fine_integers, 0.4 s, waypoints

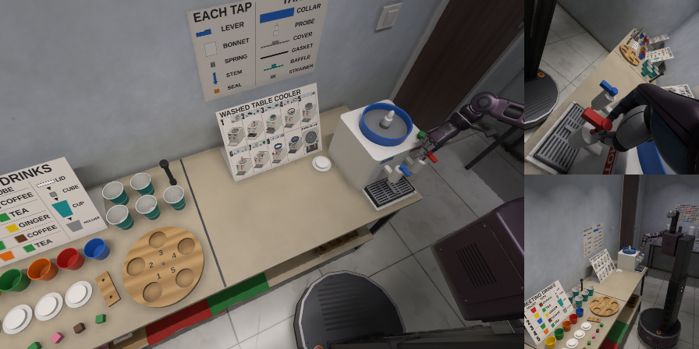R 453 -185 249, -1 1 -100, -24 97 1, 6, tips 13 26 104, 13 51 105, 6 37 54, -8 36 48, -18 34 44. Base. Camera -16 476 988, 52 -10 -85, -15 -99 2
45305,-18499,24925,3758,-31117,-185,557,1273,2571,10398,1308,5066,10519,588,3710,5450,-807,3557,4807,-1786,3424,4389,0,0,0

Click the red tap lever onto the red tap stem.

45377,-18532,23727,3869,-31149,-60,0,1368,3158,10264,1407,4400,10324,581,3710,5373,-814,3558,4802,-1793,3422,4396,8,-24,0
